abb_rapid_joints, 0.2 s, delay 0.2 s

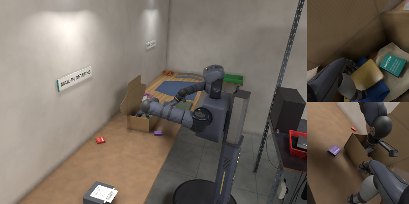R joints 85 56 -86 134 62 -63 45, 428 -110 892, 2 1 -100, 77 63 2, 80, tips 15 -1 124, 21 94 125, 3 94 125, -13 95 122, -28 96 107. L joints 98 13 -111 88 58 -72 98, 612 18 839, 2 1 -100, -98 -22 -2, 70, tips 15 -6 125, 21 -90 126, 4 -91 126, -12 -85 121, -26 -83 111. Torso joints 594. Base. Camera -299 1369 1742, 47 -78 -41, -85 -52 3
T_ROB_R: MoveAbsJ [84.5,56.4,-86.1,134.4,61.6,-62.6,44.7], vmax, fine, tool0;
T_ROB_R: g_MoveTo 79.8;
T_ROB_R: Set_thumb [14.7,-0.9,124.3];
T_ROB_R: Set_index [20.9,93.9,125.2];
T_ROB_R: Set_middle [3.5,93.8,125.3];
T_ROB_R: Set_ring [-12.6,94.9,121.5];
T_ROB_R: Set_little [-28.0,95.5,106.8];
T_ROB_L: MoveAbsJ [97.8,13.1,-111.5,88.0,58.4,-71.9,97.8], vmax, fine, tool0;
T_ROB_L: g_MoveTo 69.9;
T_ROB_L: Set_thumb [15.1,-5.6,124.6];
T_ROB_L: Set_index [21.2,-90.4,125.7];
T_ROB_L: Set_middle [4.1,-90.6,125.6];
T_ROB_L: Set_ring [-12.5,-85.3,121.5];
T_ROB_L: Set_little [-26.2,-82.6,110.9];
Set_torso [594.2];
Set_base [0.0,0.0,0.0];

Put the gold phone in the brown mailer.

T_ROB_R: g_MoveTo 80.0;
T_ROB_R: Set_thumb [14.8,-1.2,124.3];
T_ROB_R: Set_index [20.8,94.1,125.2];
T_ROB_R: Set_middle [3.5,93.5,125.3];
T_ROB_R: Set_ring [-12.6,95.1,121.5];
T_ROB_R: Set_little [-27.5,96.2,106.3];
T_ROB_L: g_MoveTo 88.4;
T_ROB_L: Set_thumb [15.0,5.0,124.1];
T_ROB_L: Set_index [21.3,-98.5,124.9];
T_ROB_L: Set_middle [4.1,-98.8,125.5];
T_ROB_L: Set_ring [-12.5,-97.3,121.5];
T_ROB_L: Set_little [-27.5,-95.2,107.4];
Set_base [0.1,0.0,0.0];
